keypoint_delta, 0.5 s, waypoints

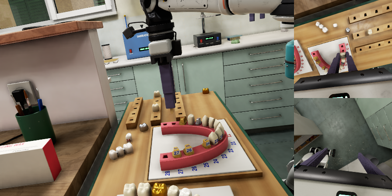R 609 61 1293, 0 100 0, 73 0 69, 128. L 31 204 564, 0 100 0, 20 0 98, 24. Base. Camera 322, -5 31 95, 99 16 0

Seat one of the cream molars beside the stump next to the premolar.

R500501499 L500522500498500488502500512 B500500500
